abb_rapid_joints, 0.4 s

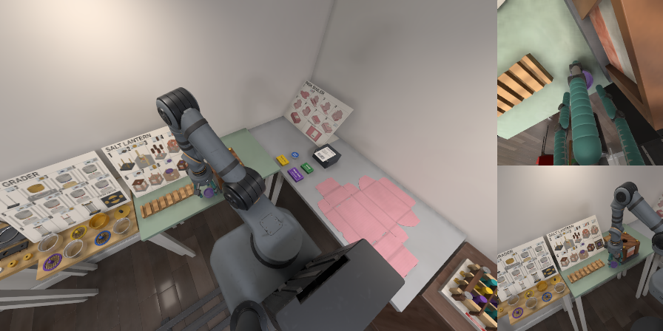R joints -6 -11 47 133 0 0 9, 473 100 35, 0 0 -100, 15 -99 0, 73. Torso joints 875. Base. Camera 3 131 839, 50 -31 -81, -52 -85 0
MoveAbsJ [-6.3,-11.5,46.7,133.2,-0.3,-0.1,9.3], vmax, fine, tool0;
g_MoveTo 73.2;
Set_torso [874.8];
Set_base [0.0,0.0,0.0];

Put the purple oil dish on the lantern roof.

MoveAbsJ [-6.2,-11.6,49.5,132.4,1.6,-2.6,8.7], vmax, fine, tool0;
Set_base [0.0,-0.1,0.0];
